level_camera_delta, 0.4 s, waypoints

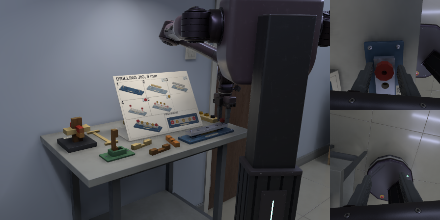R 583 321 1348, 0 100 0, 81 0 -58, 47. L 287 413 1383, 0 100 0, 52 0 -85, 41. Base. Camera 1322, 1 26 97, 100 -2 0

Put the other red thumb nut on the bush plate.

R500500500 L498477502
